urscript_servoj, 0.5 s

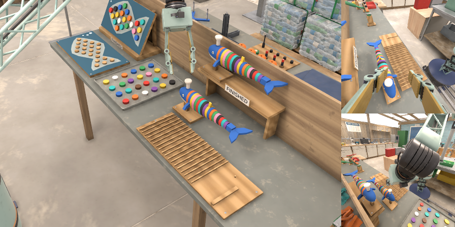R joints 17 58 61 -29 88 141, 816 -413 236, -53 -35 -77, -52 85 -4, 70. Torso joints 187. Base. Camera -339 -918 1027, 70 33 -63, 43 -90 0
servoj([0.2954, 1.0154, 1.0702, -0.5139, 1.5387, 2.4580])
rq_move(154)
set_torso([0.187])
set_base([0.000, 0.000, 0.0000])

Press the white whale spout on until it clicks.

servoj([0.2923, 0.9364, 1.1638, -0.5051, 1.5355, 2.4666])
set_base([0.000, 0.000, -0.0001])
